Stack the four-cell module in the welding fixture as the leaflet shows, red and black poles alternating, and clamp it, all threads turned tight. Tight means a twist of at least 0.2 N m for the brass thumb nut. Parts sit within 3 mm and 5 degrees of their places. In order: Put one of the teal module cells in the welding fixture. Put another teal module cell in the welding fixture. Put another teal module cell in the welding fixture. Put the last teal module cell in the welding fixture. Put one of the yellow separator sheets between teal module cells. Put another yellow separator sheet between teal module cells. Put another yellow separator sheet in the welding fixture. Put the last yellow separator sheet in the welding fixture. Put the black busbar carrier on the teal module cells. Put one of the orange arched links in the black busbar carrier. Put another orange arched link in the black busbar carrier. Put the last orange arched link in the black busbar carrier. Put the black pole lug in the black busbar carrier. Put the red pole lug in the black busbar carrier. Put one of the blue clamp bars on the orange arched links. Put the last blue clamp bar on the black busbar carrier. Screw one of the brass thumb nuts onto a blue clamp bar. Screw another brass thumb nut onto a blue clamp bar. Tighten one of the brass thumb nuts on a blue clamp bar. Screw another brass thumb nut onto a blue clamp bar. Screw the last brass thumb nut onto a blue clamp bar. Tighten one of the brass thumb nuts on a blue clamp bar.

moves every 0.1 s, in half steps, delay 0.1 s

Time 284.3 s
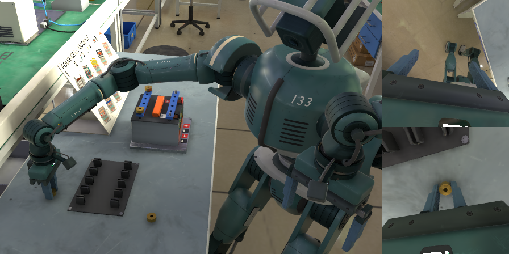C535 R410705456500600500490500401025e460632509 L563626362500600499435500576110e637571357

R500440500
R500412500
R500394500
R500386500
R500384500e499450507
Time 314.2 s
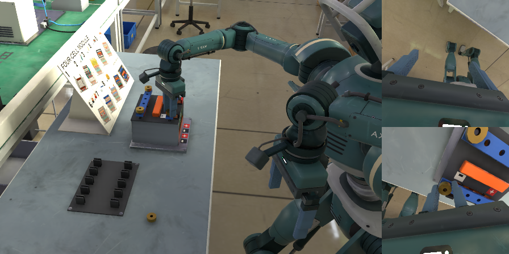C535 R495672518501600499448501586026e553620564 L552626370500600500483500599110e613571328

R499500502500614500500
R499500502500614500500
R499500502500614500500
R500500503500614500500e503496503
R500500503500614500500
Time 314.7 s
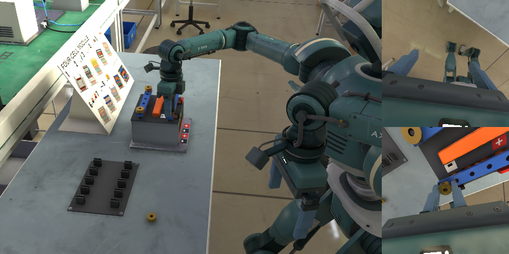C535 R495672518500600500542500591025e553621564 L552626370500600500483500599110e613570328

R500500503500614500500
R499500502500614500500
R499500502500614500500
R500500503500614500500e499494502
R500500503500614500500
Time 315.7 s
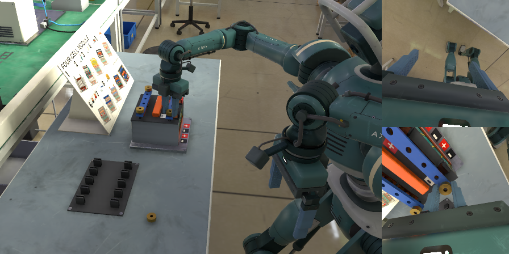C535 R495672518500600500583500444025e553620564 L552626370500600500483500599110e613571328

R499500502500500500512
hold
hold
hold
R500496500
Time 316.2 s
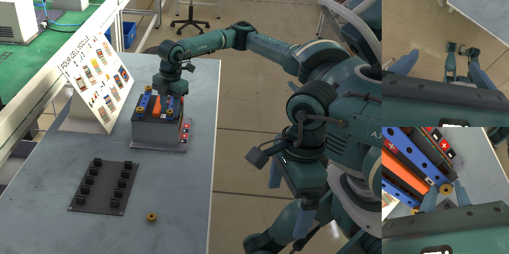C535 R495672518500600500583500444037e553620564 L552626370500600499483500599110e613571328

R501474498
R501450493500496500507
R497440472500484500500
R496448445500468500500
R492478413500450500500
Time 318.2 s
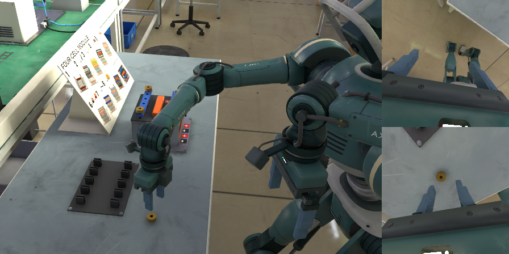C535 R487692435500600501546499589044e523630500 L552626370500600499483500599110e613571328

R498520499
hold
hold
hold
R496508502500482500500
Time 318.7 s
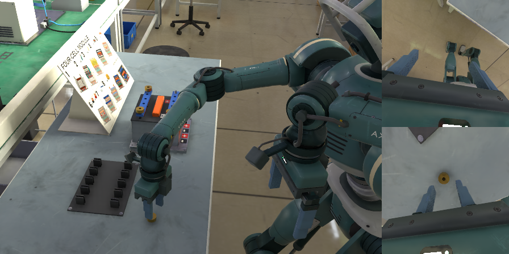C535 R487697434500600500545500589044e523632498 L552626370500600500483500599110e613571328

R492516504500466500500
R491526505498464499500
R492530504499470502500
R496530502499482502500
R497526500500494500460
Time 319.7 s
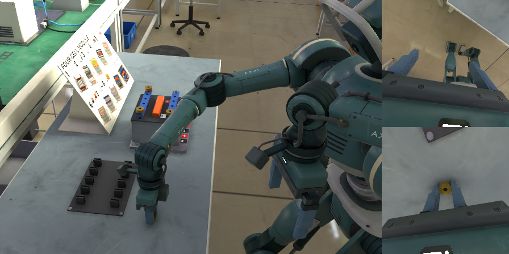C535 R485705435500600500520500598025e524636497 L552626370500600500483500599110e613571328

R500496500
R500476500
R499448502
R501414506500496500500
R503390513500494500500
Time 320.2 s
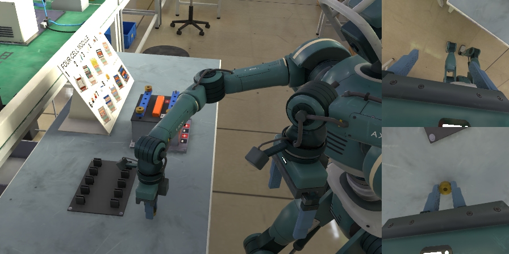C535 R485698435500600500520500598024e524634498 L552626370500600500483500599110e613571328

R502382523500488500500
R503382537500480500500
R506392555500470500500
R508404575500462500500
R510428597501450498500
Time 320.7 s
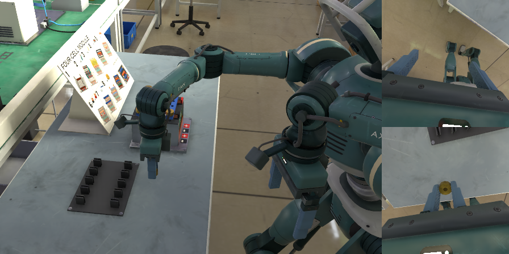C535 R486668445499600499501501600024e522619509 L552626370500600500483500599110e613571328

R513454612501442498500
R514478621498436499500
R514492624500434500500
R513500625501434498500
R513500625501434498500
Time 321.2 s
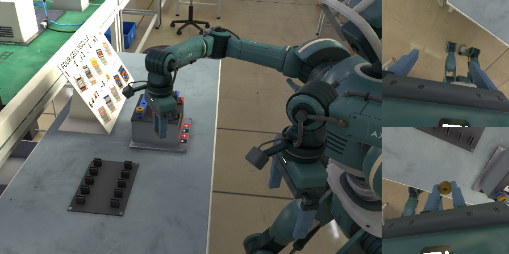C535 R490659475500600499449501586024e529615535 L552626370500600500483500599110e613571328

R513500625501434498500
R514500627502434501500
R514500627502434501500
R514500624500434500500
R514500624501434498500
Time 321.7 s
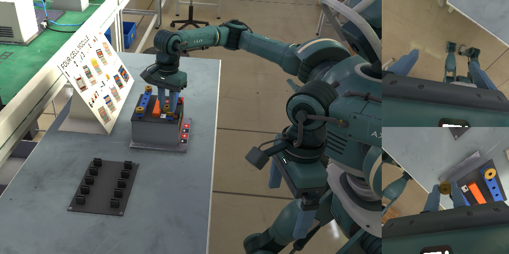C535 R493659508500600500409501542024e545617557 L552626370500600500483500599110e613571328

R514500624503434500500
R512500622502436501500
R513502618500438500500
R512504607501442498500
R511510593503450500500
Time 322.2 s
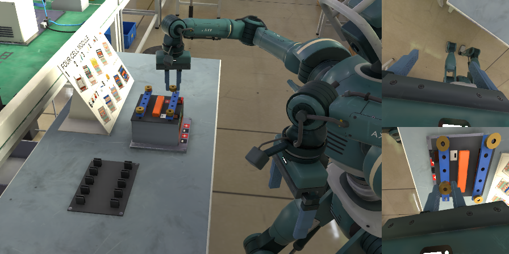C535 R496660540501600500401501485024e562617570 L552626370500600500483500599110e613571328

R508518572502460501500
R506526555500470500500
R503530534500482500500
R500528516500492500500
R499516504
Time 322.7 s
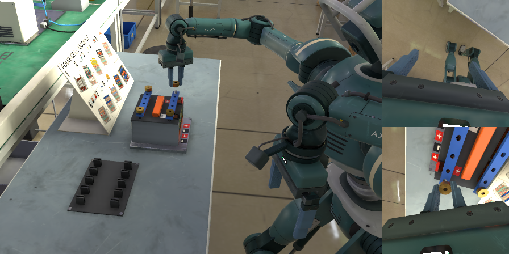C535 R498666555501600500409501458024e569618574 L552626370500600500483500599110e613571328

R500506500
R500500500502500501500
hold
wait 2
R501502498
R501504498500502503500
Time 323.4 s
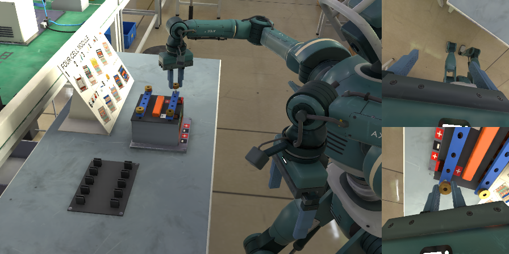C535 R498667555500600501409501458024e570619574 L552626370500600500483500599110e613571328

R500506500
R500504500
R500508500
R500510500
R500512500
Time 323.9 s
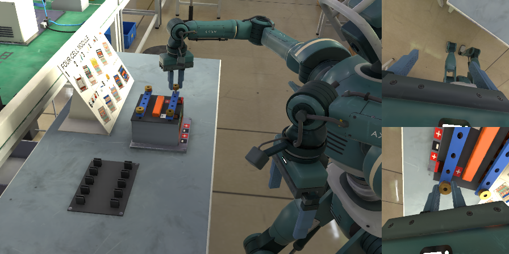C535 R498669555499600501409500459024e571619574 L552626370500600500483500599110e613571328

R500512500
R499498502
R499490502
hold
hold
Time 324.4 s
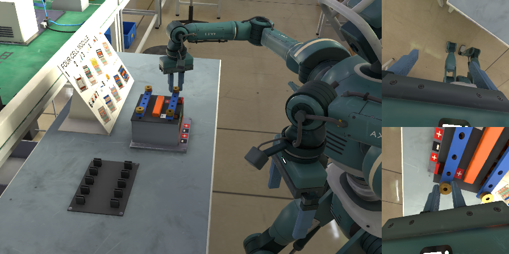C535 R498671555500600501409500458024e571619574 L552626370500600499483501599110e613571328

hold
hold
hold
R502502501502502501500
R502502501502502504500
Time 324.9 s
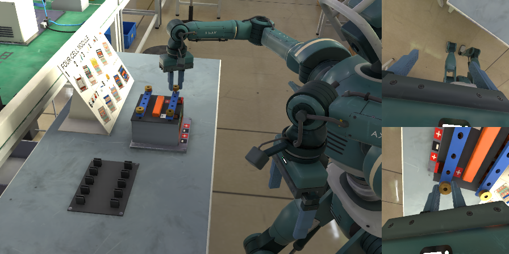C535 R498669555499600501409500459024e571619574 L552626370500600500483500599110e613571328

R502504501
R502506501
R499508502
R499510502
hold
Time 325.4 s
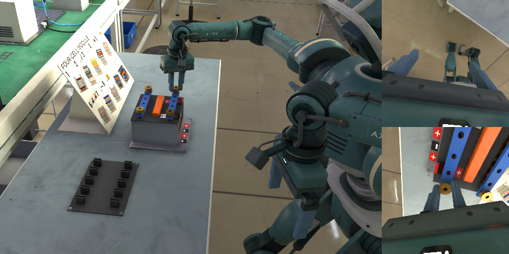C535 R498670555498600502409498459024e572619575 L552626370500600500483500599110e613571328

hold
R500502503500546500500
R500502503499594502500
R500502503499614502500
R502502504497614503500
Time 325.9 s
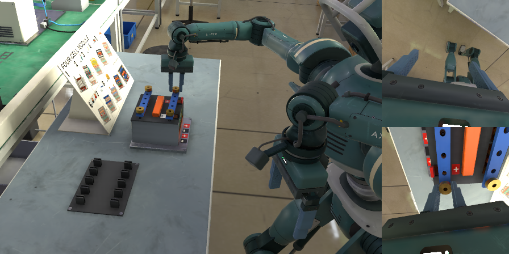C535 R498671555498600502400498500024e571619574 L552626370500600500483500599110e613571328

R502502504497614503500
R502502504497616503500
R502502504499616502500
R502502504499616502500
R502502504497616503500
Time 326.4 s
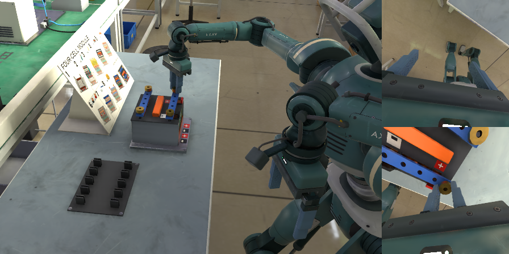C535 R498671555499600502440498580024e571620574 L552626370500600500483500599110e613571328

R503502503497616503500
R503502503497616500500
R503502503497616500500
R503502503497616500500e503494503
R503502503496616502500
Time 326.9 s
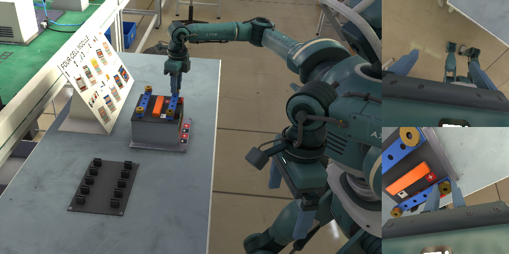C535 R498671555498600502548499588024e571620574 L552626370500600500483500599110e613571328

R502502501496616502500
R502502501496614502500
R502502501496616502500
R502502501496616502500
R502502501497616503500
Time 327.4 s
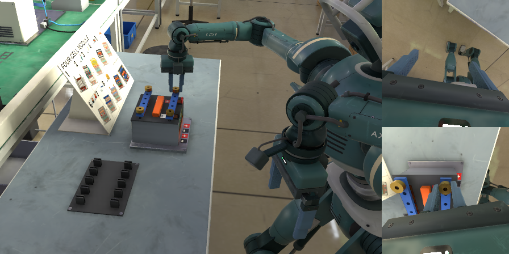C535 R498671555498600501600502503024e571619574 L552626370500600500483500599110e613570328

R502502501497614503500
R502502501497614503500
R502502501497600503510
R502502501500524500500
R502500501501440498500
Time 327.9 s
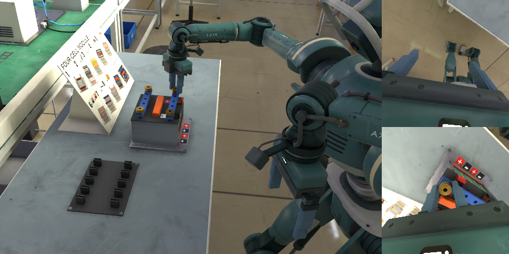C535 R498671555498600502565503424029e572620574 L552626370500600500483500599110e613570328

R500500500501396498500
R500500500501386498500e502492501 Le502500501
R500500500503386500500
R500498500503384500500
R503502500504386498500
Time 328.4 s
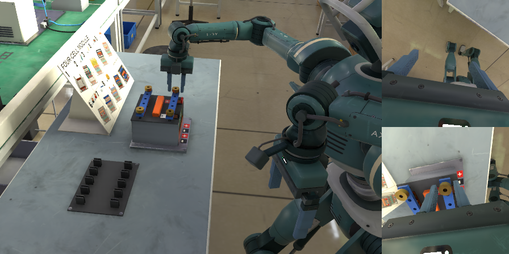C535 R499671555498600501600502504034e572619575 L552626370500600500483500599110e613570328

R500500500504386498500
R500500500503384497500
R500500500503384497500
R499500502501386498500
R499500502503386500500
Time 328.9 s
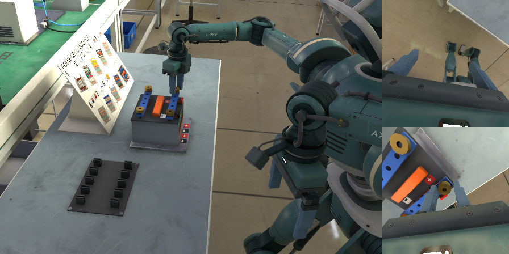C535 R499671555499600502546499589034e571619574 L552626370500600500483500599110e613570328

R500500500503388500500
R500500500503386500500
R499500502503386497500
R499500502503386497500
R500500500501386498500
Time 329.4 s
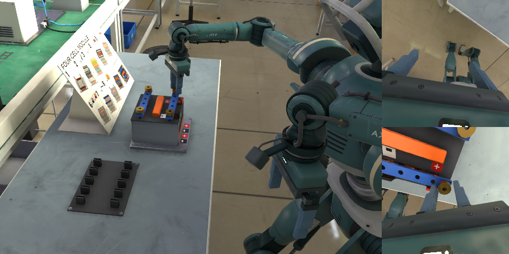C535 R498671555499600502447498585034e571620574 L552626370500600500483500599110e613570328

R500500500503386500500
R500500500503386500500e502494501 Le502500501
R498500499504386498500
R500498500503386497500
R500500500503386497500
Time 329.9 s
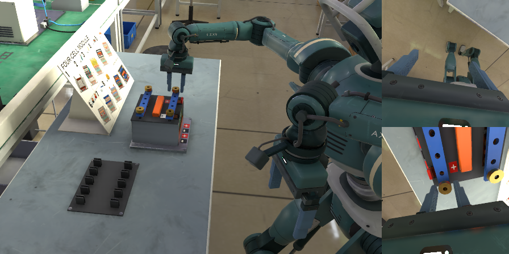C535 R498671555498600502400498497034e572619575 L552626370500600500483500599110e613570328

R500500500501386498500
R498500499503386500500
R500500500504386498500
R500500500504386498500
R500500500503386497500
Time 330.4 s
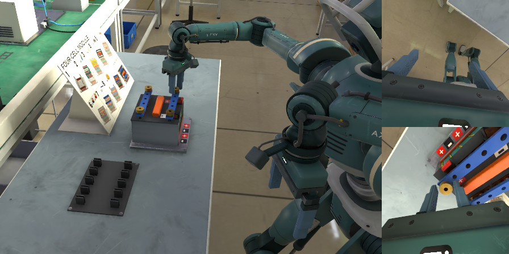C535 R498671555498600502452501412034e572619575 L552626370500600500483500599110e613570328

R501500498501394498500
R501500498501432498500
R500502500
R498500499500496500500
R500500500
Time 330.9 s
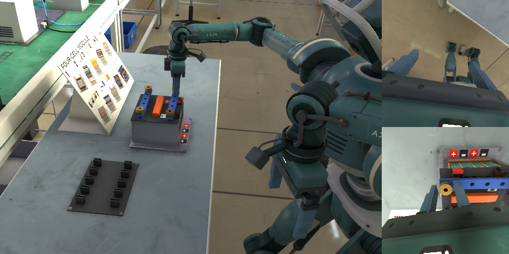C535 R498671555498600501511502401034e572620574 L552626370500600500483500599110e613570328

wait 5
R500502500
hold
hold
hold
R500500500500546500466
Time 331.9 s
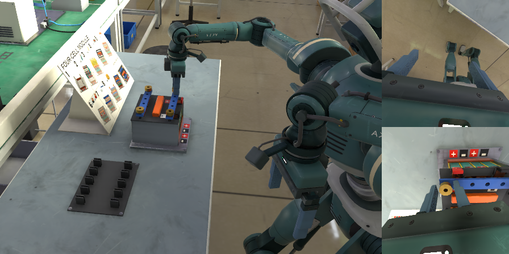C535 R498671555498600501511502401034e572620575 L552626370500600500483500599110e613570328

R500500500499592502500
R500500500497612503500e502492501 Le499500502
R500498503497614503500
R500498503496616502500
R500498503496614502500
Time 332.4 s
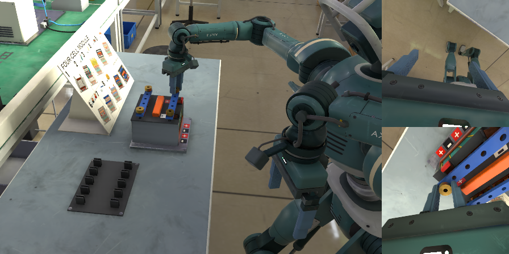C535 R498672555498600502442500419025e572619575 L552626370500600500483500599110e613570328

R502498504497614503500
R502498504497614503500
R502498504497616503500
R503498503497616500500
R503498503499616502500
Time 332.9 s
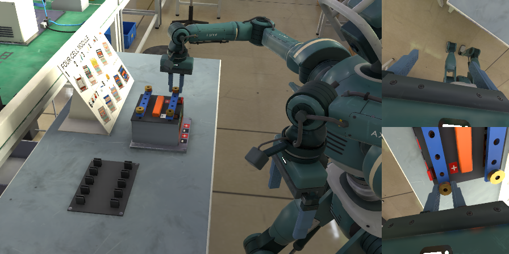C535 R498672555498600502400498509024e571619574 L552626370500600500483500599110e613570328

R503498503497614503500
R503498503497614503500
R503498503497614503500
R503498503497616500500
R503498503497616500500
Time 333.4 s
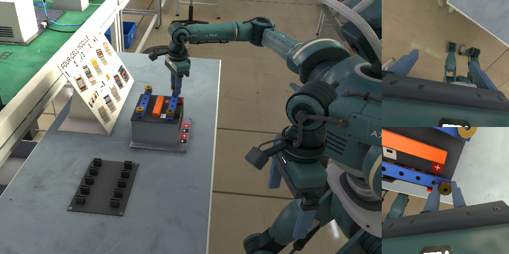C535 R498672555498600502467498594024e571620574 L552626370500600500483500599110e613570328

R503498503497616500500
R503498503497614503500e505494504
R503500503497614503500
R503500503496614502500
R503500503496616502500
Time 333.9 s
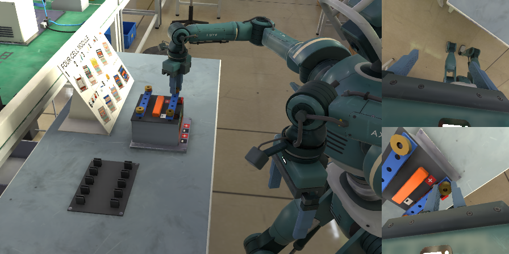C535 R498672555498600502565500576024e571619574 L552626370500600500483500599110e613570328

R504498501496616502500
R503498503496614502500
R503498503496614502500
R503498503497616503500
R503498503497616503500
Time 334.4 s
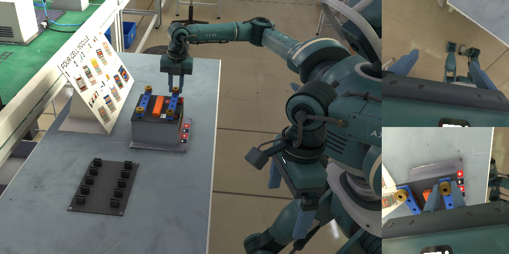C535 R498672555498600501598502482024e571620574 L552626370500600500483500599110e613570328

R503498503497614503500
R503498503499600502510
R504498501500522500500
R504498501500438500500e504492501 Le502500501
R500500500501394498500
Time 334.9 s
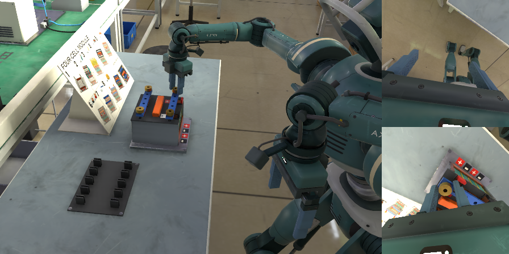C535 R499671555498600502565503424034e572620575 L552626370500600500483500599110e613570328

R499500502503386500500
R501502498504386498500
R503500500504386498500
R500500500503384497500
R499500502501386498500
